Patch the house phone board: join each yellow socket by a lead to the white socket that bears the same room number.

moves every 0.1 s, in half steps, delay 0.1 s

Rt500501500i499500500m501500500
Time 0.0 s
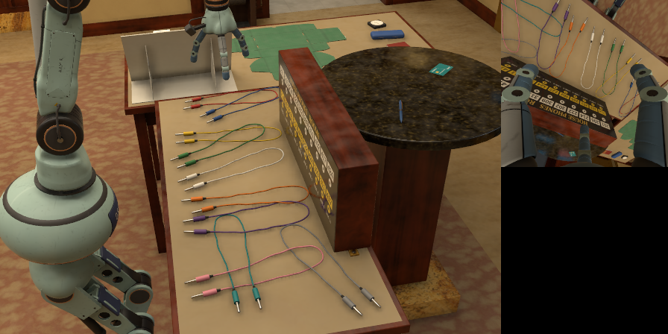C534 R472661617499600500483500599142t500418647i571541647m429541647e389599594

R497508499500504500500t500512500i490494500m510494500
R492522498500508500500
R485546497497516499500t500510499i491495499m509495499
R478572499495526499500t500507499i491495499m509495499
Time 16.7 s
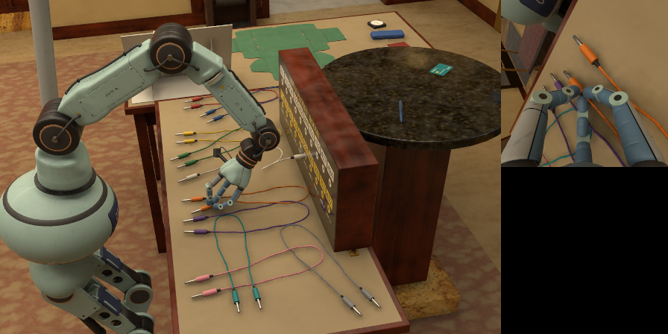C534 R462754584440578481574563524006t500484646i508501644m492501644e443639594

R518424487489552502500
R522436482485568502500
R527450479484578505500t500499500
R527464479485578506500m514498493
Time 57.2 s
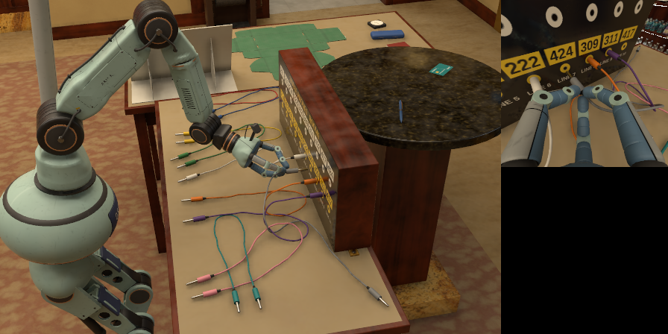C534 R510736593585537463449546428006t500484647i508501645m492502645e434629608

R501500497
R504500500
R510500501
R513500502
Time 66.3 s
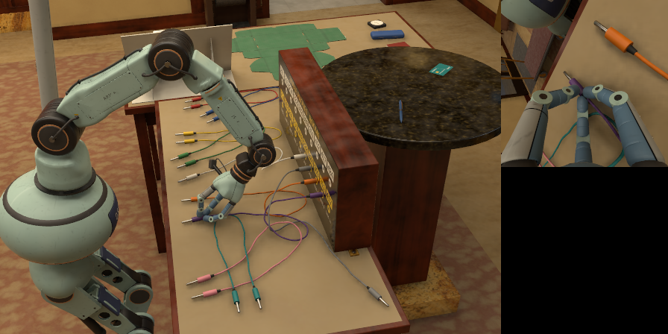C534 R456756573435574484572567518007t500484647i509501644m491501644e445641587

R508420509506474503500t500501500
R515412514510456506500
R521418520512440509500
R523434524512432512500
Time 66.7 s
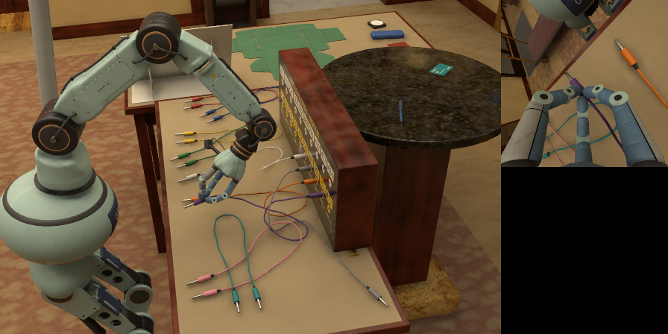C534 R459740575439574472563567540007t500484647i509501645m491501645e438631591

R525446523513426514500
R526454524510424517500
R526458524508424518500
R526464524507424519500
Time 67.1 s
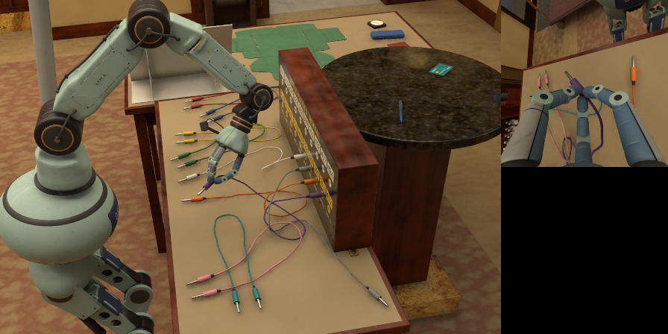C534 R464728579453572449525567570007t500484647i508501645m491501645e431625599

R523468524504424519500
R523470524499424519500
R523472524498424520500
R524472521495424519500
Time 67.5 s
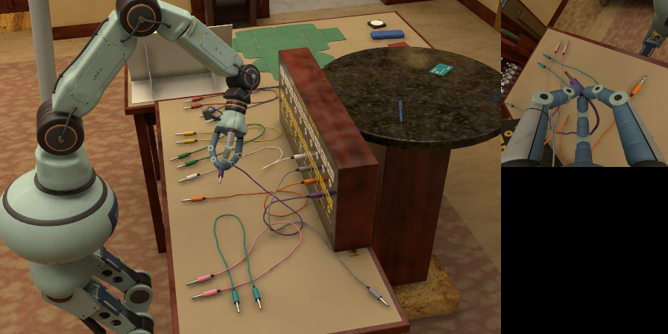C534 R471721584478568430473565571007t500484647i508501645m491501645e425620606

R524472521494424517500
R522474522491424517500
R524474521487424514500
R527476519486426513500
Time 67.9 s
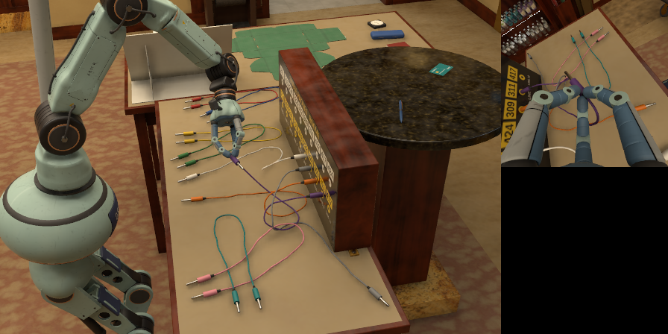C534 R477715588512563423431561540007t500484647i509501645m491501645e416614609

R529476518485424511500
R532478516483426507500
R540482513481424507500
R553488511481426504500
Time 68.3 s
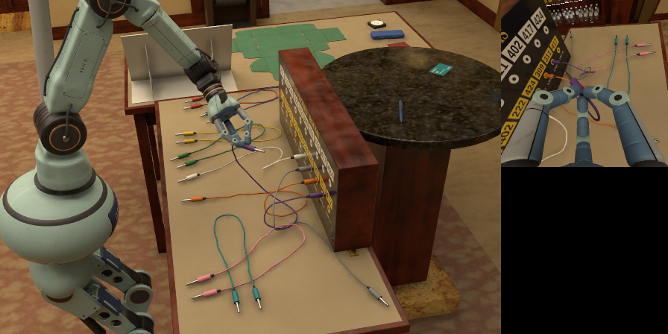C534 R485710592548557433418557489007t500484647i509501645m491501645e407608607

R562496508482430501500
R573508502486442499500
R579520496490454499500
R572524493495472499500
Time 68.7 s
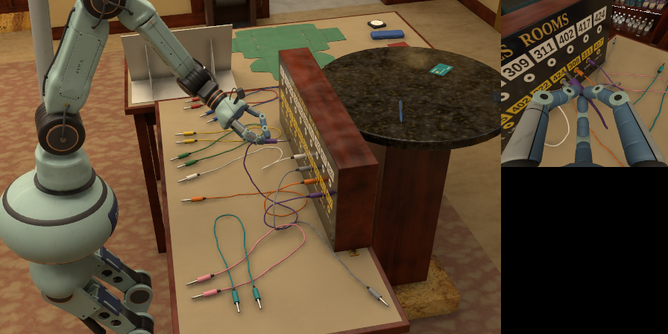C534 R500710594574551457433551446007t500484647i509501645m491501645e405606603

R552520490497488499500
R531512493
R514506496
R506502499
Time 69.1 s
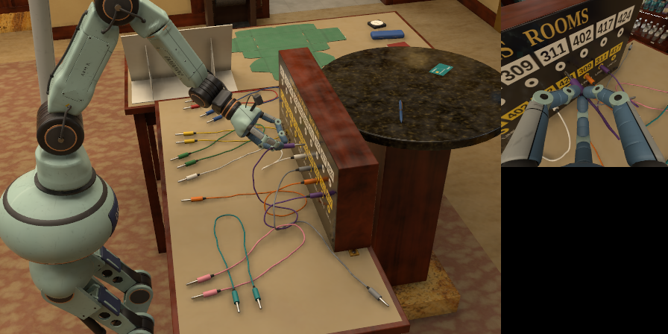C534 R509714593578550463439550439007t500484647i509501645m491501645e413610602

hold
hold
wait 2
R504500500501498495500
R507500500502496492500
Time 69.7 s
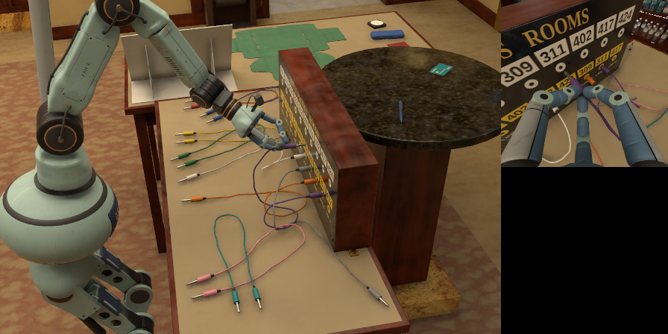C534 R510714593578550463439550439007t500484647i509501645m491501645e414611602

R507500500
R510500501
R516500504
R521500504
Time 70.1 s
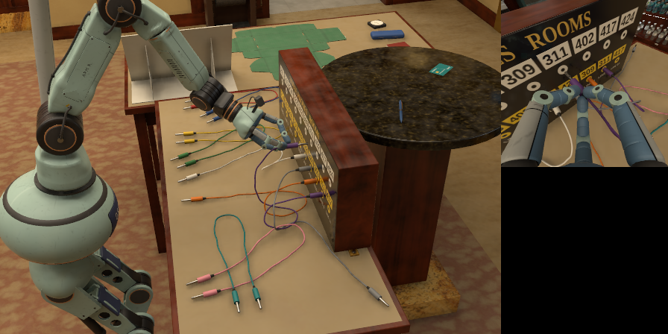C534 R512714593580548464441553438007t500484647i509501645m491501645e415611602

R524498505
R525498506
R526498508
R528496509
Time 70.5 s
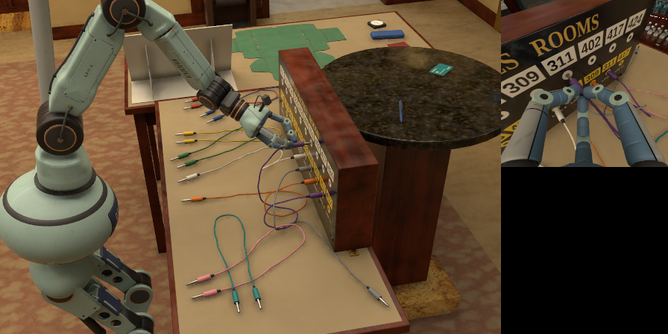C534 R516714594580548464441552438006t500484647i509502645m491502645e417613602

R529498506
R531498505i486495492m514495492
R531498505i486494492
R525502504
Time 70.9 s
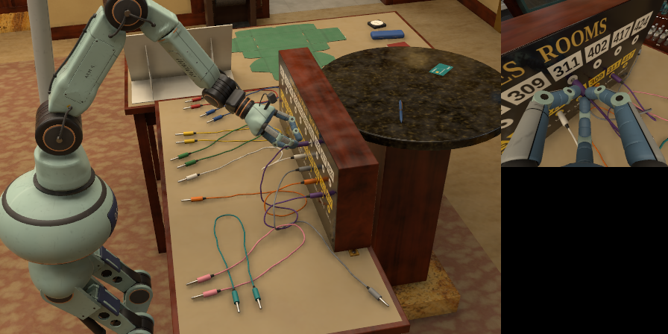C534 R520713595580548464441552438008t500485647i509505645m492506645e419614603

R517500502
hold
hold
R503500498t500499500i506503502m494502502
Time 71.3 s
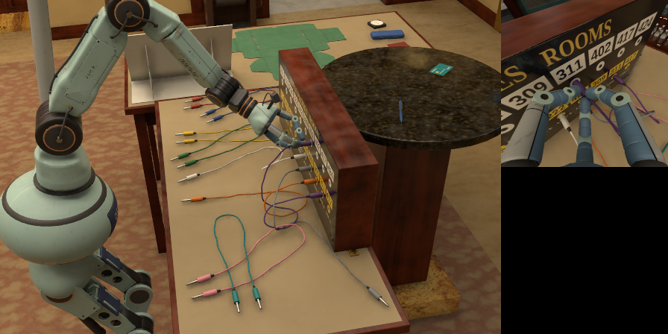C534 R522713595580548464441552439008t500485647i509505645m491506645e420615603

R494500497i507504502m493502502
R492502498i508504502m493503502
R490500499i504502501m496502501
R483492503i500500499m500501500
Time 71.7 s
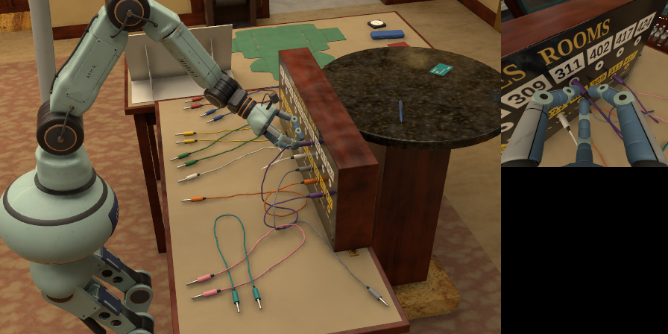C534 R521714595580548464441553438017t500484647i514508647m486508647e419614603

R471486506500504500500i498499500m501500500
R450484497505514501500
R431484480513526502500m501499500
R429498454520538502500
